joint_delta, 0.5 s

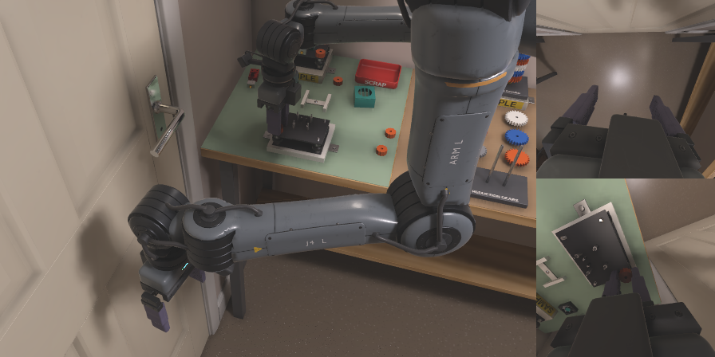R joints 6 0 -16 83 -64 -88 -101, 390 -83 68, 0 0 -100, -1 100 0, 23. L joints -10 -6 31 101 -27 -90 -4, 330 380 71, 0 0 -100, 0 -100 0, 94. Torso joints 786. Base. Camera -23 729 852, 33 -61 -72, -88 -47 0

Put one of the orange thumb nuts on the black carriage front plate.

R454501477549766489826495 B500500500
